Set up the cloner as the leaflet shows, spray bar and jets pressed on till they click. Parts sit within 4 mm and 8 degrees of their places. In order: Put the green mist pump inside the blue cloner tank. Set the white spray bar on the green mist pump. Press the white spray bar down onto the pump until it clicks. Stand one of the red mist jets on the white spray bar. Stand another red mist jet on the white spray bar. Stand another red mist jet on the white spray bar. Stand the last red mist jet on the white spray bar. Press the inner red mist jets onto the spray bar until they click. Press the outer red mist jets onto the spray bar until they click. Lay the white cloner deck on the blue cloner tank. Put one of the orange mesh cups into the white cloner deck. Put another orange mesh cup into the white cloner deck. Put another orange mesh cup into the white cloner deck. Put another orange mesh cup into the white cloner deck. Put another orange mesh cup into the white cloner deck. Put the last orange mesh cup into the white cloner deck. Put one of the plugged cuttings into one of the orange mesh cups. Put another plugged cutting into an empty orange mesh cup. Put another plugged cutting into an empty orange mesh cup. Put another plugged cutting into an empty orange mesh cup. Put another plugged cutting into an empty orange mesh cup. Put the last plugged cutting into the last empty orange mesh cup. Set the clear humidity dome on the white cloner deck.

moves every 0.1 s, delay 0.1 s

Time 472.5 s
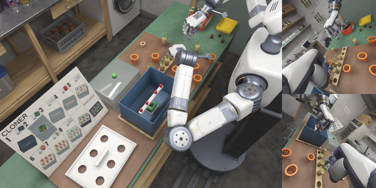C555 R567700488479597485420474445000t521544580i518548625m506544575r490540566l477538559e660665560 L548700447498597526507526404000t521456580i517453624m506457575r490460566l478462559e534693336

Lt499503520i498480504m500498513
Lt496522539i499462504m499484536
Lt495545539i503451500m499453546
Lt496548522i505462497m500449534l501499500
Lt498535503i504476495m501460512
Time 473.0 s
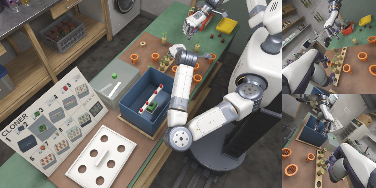C555 R567700488479597485420474445000t521544580i518548625m506544575r490540566l477538559e660665560 L547700447498597526507526404070t516496626i519405627m505417624r490460566l478461559e534693337

Lt499516497i505489497m502477501
hold
hold
Lt500501500
hold
Lt500496501i500502501m500502500
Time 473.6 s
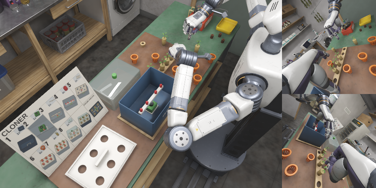C555 R567700488479597485420474445000t521544580i518548625m506544575r490540566l477538559e660665560 L547700447498597526507526404096t515512623i524394624m507394625r490460566l479461559e534693337

L494491492500498500500t500483501i500512501m500512500
L485478482499496499500t500484501
L474478470498493499500t500487500i500512500m500512500
L467489461498491499500t500487500i500511500m500512500
L463502456497489498500t500485500i500512500m500512500
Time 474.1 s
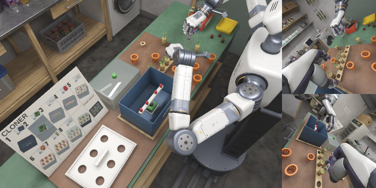C555 R567700488479597485420474445000t521544580i518548625m506544575r490540566l477538559e660665560 L541694439497597524514524404070t515494624i524409625m507408625r490460566l479461559e537690332

L463506455497489498500t500485500i500512500m500512500
L463506456497489498500t500489500i500512500m500512500
L463505456497489499500t500493500i500512500m500512500
L462505455497489499500t500499500i500505500m500505500
L462506455497490499500t500498500i500505500m500505500
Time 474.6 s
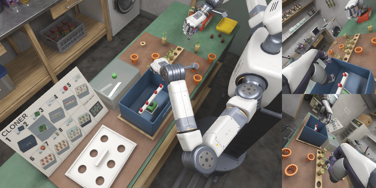C555 R567700488479597485420474445000t521544580i518548625m506544575r490540566l477538559e660666560 L521696415496598519534519408032t515476624i524429626m507428625r490460566l479461559e553687312

L462506456497490499500t500492498i499505499m500505499r500500499
L462506456497489498500t500501500i500502500m500501500r501500500
L463505456497489498500t501489497i499506498m499506498r500500499l500500499
L463505455497489498500t500503501i500499500m500500501r500500501l500501500
L463505455497489499500m500500501l500500501
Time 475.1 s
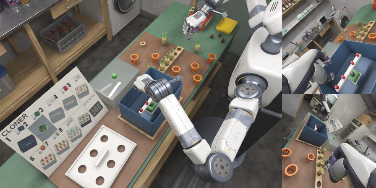C555 R567700488479597485420474445000t521544580i518548625m506544575r490540566l477538559e660665560 L504699395496599514548514414020t516469623i523435624m506434624r490460565l479461559e561685306

L462506455497489499500m500498501l500500501
L462506456497490499500
L462506456497489499500
L462506456497489499500
L463506456497489499500
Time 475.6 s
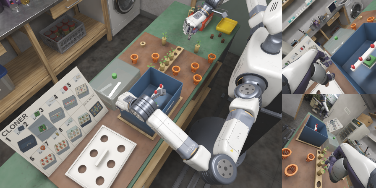C555 R567700488479597485420474445000t521544580i518548625m506544575r490540566l477538559e660665560 L484702371497600509565509424028t515475624i524432625m506432625r490460567l478461560e563685305

L462505456497489499500
L462506456497489499500e487502508
L462507456497489498500e486502510
L463509456497490498500
L464514458497490499500
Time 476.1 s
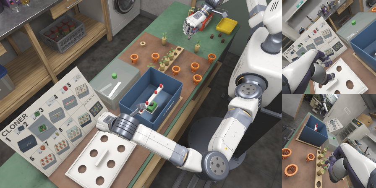C555 R567700488479597485420474445000t521544580i518548625m506544575r490540566l477538559e660665560 L467705352498600505576504436028t515475624i524432625m506432625r490460567l478461560e558686308

L465522460497490499500
L473534469497491500500
L483545480498493500500
L492554490498495500500
L496557496
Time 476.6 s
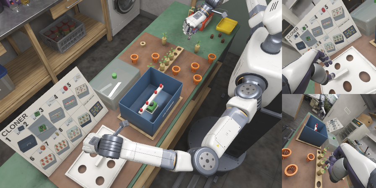C555 R567700488479597485420474445000t521544580i518548625m506544575r490540566l477538559e660665560 L454723336500600501585500448028t515475624i524432625m506432625r490460567l478461560e553690313

L499543500499499500500
L500522501
hold
hold
hold
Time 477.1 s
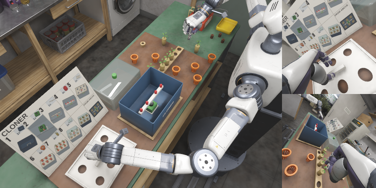C555 R567700488479597485420474445000t521544580i518548625m506544575r490540566l477538559e660665560 L454734336500600500586500448028t515475624i524432625m506432625r490460567l478461560e554693312

L500500500
hold
hold
L499500500
hold
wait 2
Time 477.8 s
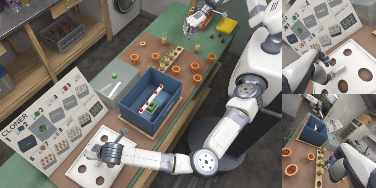C555 R567700488479597485420474445000t521544580i518548625m506544575r490540566l477538559e660665560 L453734336500600500586500449028t515475624i524432625m506432625r490460567l478461560e553693312

L501513499
L501525499
L501527499
L500518499
L500509499
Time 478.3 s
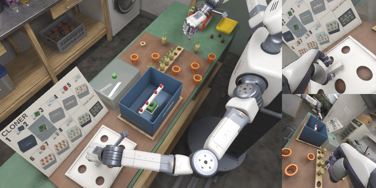C555 R567700488479597485420474445000t521544580i518548625m506544575r490540566l477538559e660665560 L454742336500600500586500448028t515475624i524432625m506432625r490460567l478461560e554695312

L500503500
hold
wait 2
Lt500494500i500504500m500505500
hold
Lt500494500i500504500m500505500
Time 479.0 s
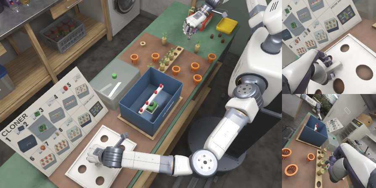C555 R567700488479597485420474445000t521544580i518548625m506544575r490540566l477538559e660665560 L454743336500600500586500448023t515472625i524434625m506435626r490460567l478461560e554695312

Lt500495500i500504500m500505500
Lt500496500i500504500m500505500
Lt500495500i500504500m500506500
Lt500500499i500504500m500501499
Lt500501499i500504500m500500499
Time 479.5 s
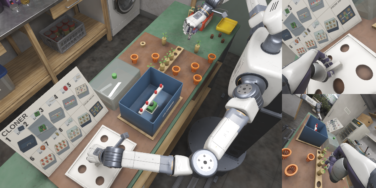C555 R567700488479597485420474445000t521544580i518548625m506544575r490540566l477538559e660665560 L454743336500600500586500448012t515467625i524440625m506441626r490460567l478461560e554695312

Lt500493498i500501499m500504498r500500499
L500500500t501481495i499505498m500510497r500500497l501500498
Lt503472490i498510496m499513495
Lt503471488i498512496m499515493r500500497l501500497
L500491500i498513495m499516492r500500497
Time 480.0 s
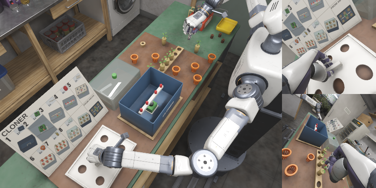C555 R567700488479597485420474445000t521544580i518548625m506544575r490540566l477538559e660665560 L454743335500600500586500448009t515464624i524441625m506441626r490460564l479461558e554695312

L500474500r500500497l501500497
L500455500r500500497e499486499
L500443501r500500497l500500498
L501439501r500500497l500500498
L501439501499501500500
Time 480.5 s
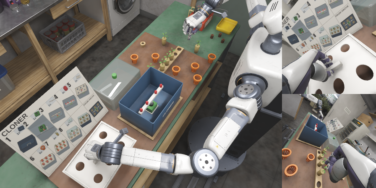C555 R567700488479597486420474445000t521544580i518548625m506544575r490540566l477538559e660665560 L454726336500600500586500449008t515465624i524441625m508441626r490460559l479461554e553690313

L505443506t503472488r500499498l500499498
L511445513
L520453523499501499500
L527462533r499499499l500499499
L533474540499501499500
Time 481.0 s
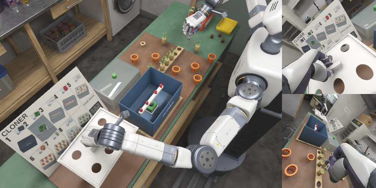C555 R567700488479597486420474445000t521544580i518548625m506544575r490540566l477538559e660665560 L459701342500600498585499447008t516465624i524441625m508441626r491459557l479460552e551685314

L536484542499501499500
L537493544499502499500r500498499l500499499
L538498545
L538500546
L538501545500501499500
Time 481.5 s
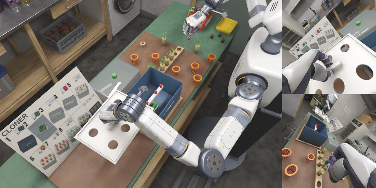C555 R567700488479597485420474445000t521544580i518548625m506544575r490540566l477538559e660665560 L476695362501600496584497446008t516465624i524441625m508441626r490457556l478458551e556685310

L538501546499502499500e500497499
L538501546
L538501546
L537502545500501499500
L537501544499502499500t504472488i497512495m498516491
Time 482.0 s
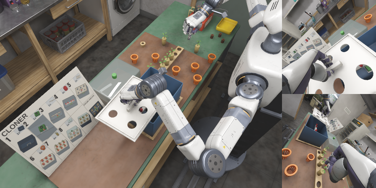C555 R567700488479597485420474445000t521544580i518548625m506544575r490540566l477538559e660665560 L495696384501600495583496444008t516465624i524441625m508441626r490457556l478458551e554685311

L537501544
L535504542
L529511535500501499500
L520513524
L511509512
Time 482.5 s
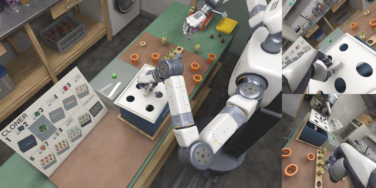C555 R567700488479597485420474445000t521544580i518548625m506544575r490540566l477538559e660665560 L511700403502600494582495443008t518465625i523441625m509442625r490457556l478458551e546687319

L503502503500500500500e499497501
hold
hold
Lt501472488i498511496m496516492
L500499500500501500500
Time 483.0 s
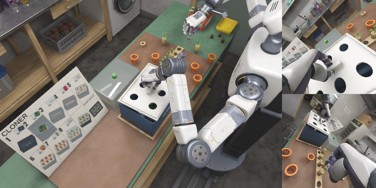C555 R567700488479597485420474445000t521544580i518548625m506544575r490540566l477538559e660665560 L513701405502600494582495443008t518465625i523441625m509442625r490457556l478458551e546686320

L499502499499504499500
L499505498498507498500
L499507498
L500507500
L500504503500501499500m495517491
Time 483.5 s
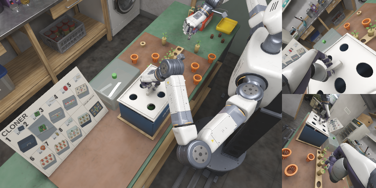C555 R567700488479597485420474445000t521544580i518548625m506544575r490540566l477538559e660665560 L512703404504600492578492438008t517465625i523441625m510442625r490457556l478458551e546687319

L500502506
L500502505502500500500
L500505502503500502500i499511496m501514493
L501506498504500502500
L501506496505500502500
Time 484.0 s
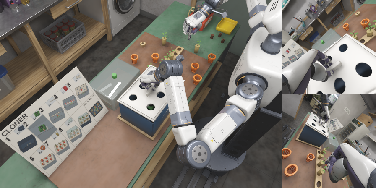C555 R567700488479597485420474445000t521544580i518548625m506544575r490540566l477538559e660665560 L512706406503600494577494437008t516465625i523441625m506443625r490457556l478458551e547688318

L501505497m498516491
L500504498
L500502499
Lt501472487m501514492
hold
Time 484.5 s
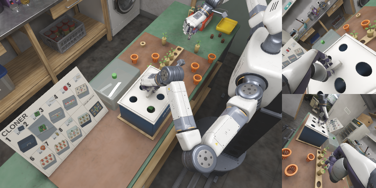C555 R567700488479597485420474445000t521544580i518548625m506544575r490540566l477538559e660665560 L513708405502600498577498436008t516465625i524441625m504443625r490457556l478458551e550688315

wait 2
L500501500t499485495i499505498m499508496
Lt499500500i499500500m499500500
Lt500502500i500498500m500498500
Lt500504500i500496500m500496500
Lt499509500i500490500m500490500r500501502l500501501
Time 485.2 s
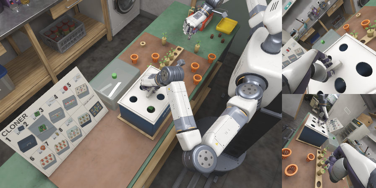C555 R567700488479597485420474445000t521544580i518548625m506544575r490540566l477538559e660665560 L513708405502600498577498437012t517467625i523440625m507441625r490457556l478458551e550688315

Lr500503503l501503503
Lt499505500i500496500r500502506l500501504
Lt499501500m500499500r500501504l500501503
L500491500l501500505
L500476500r500500502
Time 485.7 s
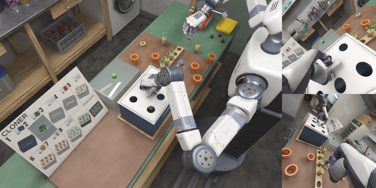C555 R567700488479597485420474445000t521544580i518548625m506544575r490540566l477538559e660665560 L513708405502600498577497437029t516475625i523431625m507432625r490460561l478460555e550688315

L500472500r500500502l501500504
L501482500r500500502l500500502
Lr500500502
Lr500500502
Lr500500502
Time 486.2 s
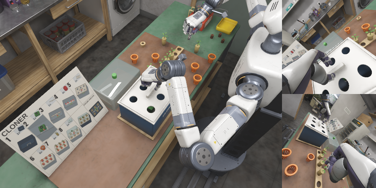C555 R567700488479597485420474445000t521544580i518548625m506544575r490540566l477538559e660665560 L513700405502600498577497437029t515475625i523431625m507432625r490460565l479461559e548686317

B500501500
B500505498
B502512495
B504520492
B505529489
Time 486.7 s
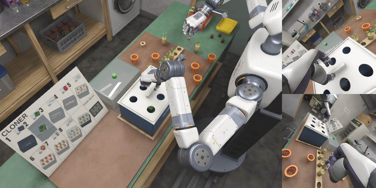C555 R566700486478597485420474447000t521544580i518548625m506544575r490540566l477538559e659665556 L510699403502600498576497436029t515475625i523431625m507432625r490460566l479461559e544686315

B505537485
B506544482
B507551480
B507557478
L498501499 B506561476
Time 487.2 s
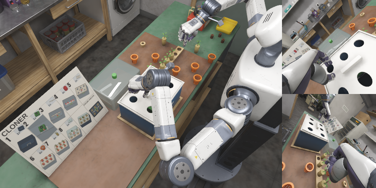C555 R558700473478597487417474451000t521544580i518548625m506544575r490540566l477538559e656665541 L497700393502600498573497431029t515475625i523431625m507432625r490460566l479461559e528686305

B505565473
B505569472
B504571472
B502572472
B500571472
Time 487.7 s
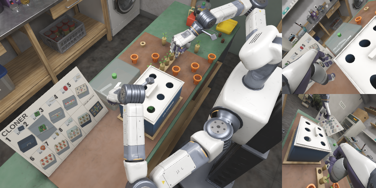C555 R544700451476597489412474460000t521544580i518548625m506544575r490540566l477538559e649665509 L476700378501600498565497424029t515475625i523431625m507432625r490460566l479461559e499687287

B499569473
B498568473
B496563474
B495558476
B495553479
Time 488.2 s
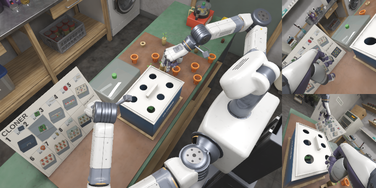C555 R531700425476597492408474470000t521544580i518548625m506544575r490540566l477538559e641665469 L455700360501600498557497418029t515475625i523431625m507432625r490460566l479461559e465687267

B495547481
B495540484
B495532487
B496524490
B498515494
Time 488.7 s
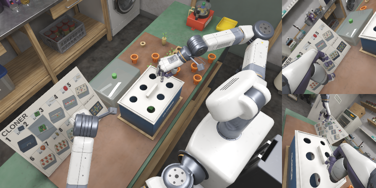C555 R524700412475597494407474475000t521544580i518548625m506544575r490540566l477538559e636665450 L445700351501600498552497415029t515475625i523431625m507432625r490460566l479461559e450687257

B499507497
hold
hold
hold
hold
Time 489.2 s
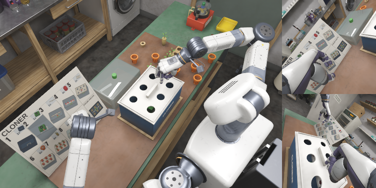C555 R524700412475597493407474475000t521544580i518548625m506544575r490540566l477538559e636665448 L445700351501600498552497414029t515475625i523431625m507432625r490460566l479461559e449687257

hold
Rt500500501i499502501
Rt500500513i499514504m500500508
Rt498486535i501534504m499506528
Rt495459541i504546501m499532545l501501500
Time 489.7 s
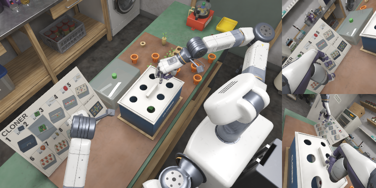C555 R524700411475597493407474475000t520543597i517562628m505543587r490540566l477538559e636665448 L445700351501600498552497414029t515475625i523431625m507432625r490460566l479461559e449687257

Rt495447527i505540498m500556539
Ri503529495m501553520
Rt499480498i503516496m501532503l501500500
Rm501512499
hold
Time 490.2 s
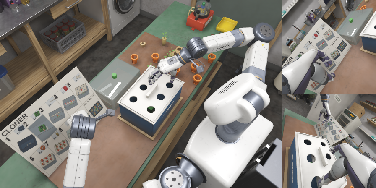C555 R524700411475597493407474475096t515490624i522604625m506604625r490540566l479539559e636665448 L445700351501600498552497414029t515475625i523431625m507432625r490460566l479461559e449687257

Ri501501500
Rm500501500
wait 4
R506490514501499498500t500506501i500495501m500496500
R513483528501498496500t500517501i500485501m500488500
R521490542502496495500t500516501i500486501m500488500
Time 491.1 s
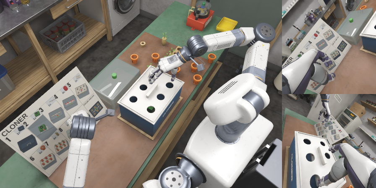C555 R526697416477597494406477474089t515496624i524598626m506601625r490540566l479539559e638666447 L445700351501600498552497414029t515475625i523431625m507432625r490460566l479461559e449687257

R524506547502495494500t500513500i500489500m500488500
R526516552502495493500t500507500i500496500m500488500
R525518552502495493500i500496500m500495500
R525518551503495493500i500496500m500495500e510507496
R525518551503495493500i500501500m500499500e507504497
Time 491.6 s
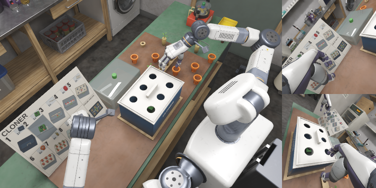C555 R538701438487599495407486467063t515509624i524587626m506587625r490540566l479539559e645672446 L445700351501600498552497414029t515475625i523431625m507432625r490460566l479461559e449687256

R525519552503496493500t500505500i500499500m500497500r500500499l500500499e502503499
R524521550503496493500t500501500i500498500r500501500l500500501e499505501
R521530545503496493500t500503500m500498500l501500500e498506502
R517539536502497495500t500498500m500499500r500500501l500500501e497505502
R511550522502498497500m500501500
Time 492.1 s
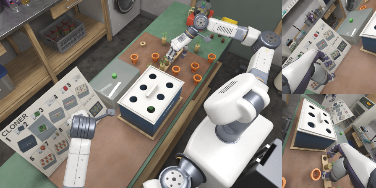C555 R550715463499600499409499459057t515512624i524584626m506583625r490541566l479539560e646675445 L445700351501600498552497414029t515475625i523431625m507432625r490460566l479461559e449686256

R505552509m500501500
R501537501
R500516499
R499502499500500500500
hold
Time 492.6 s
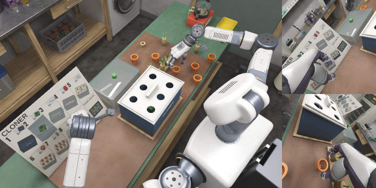C555 R552730465500600500409500458059t515510624i524584626m506584625r490540567l478539560e646678445 L445700351501600498552497414029t515475625i523431625m507432625r490460566l479461559e449687257

hold
R500511500
R501521499
R501522499
R501515500
